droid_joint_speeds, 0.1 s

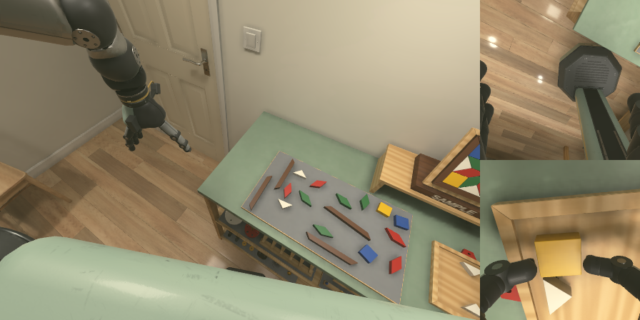R joints 73 84 -117 59 -49 20 -85, 295 -753 28, 0 1 -100, -92 39 1, 39, tips 0 -29 129, 23 93 136, 0 28 131, -23 95 136. L joints -31 134 33 127 -61 25 -112, 427 286 321, 0 0 -100, 0 -100 0, 126, tips 0 76 145, 23 -74 147, 0 -74 147, -23 -74 147. Torso joints 865. Base. Camera 125 10 731, 57 10 -82, 17 -99 0

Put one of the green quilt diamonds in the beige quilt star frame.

[0.18, 0.13, 0.17, 0.25, -0.29, -0.24, 0.30, 0.69, 0.000, 0.000, 0.000, 0.000, 0.011, -0.010, 0.000, 0.000, 0.000, 0.000, 0.011, -0.012, 0.00, 0.00, 0.00, -0.01, 0.00, 0.00, 0.00, 0.00, 0.000, 0.000, 0.000, 0.000, 0.000, 0.000, 0.000, 0.000, 0.000, 0.000, 0.000, 0.000, 0.000, 0.000, 0.000, 0.00]
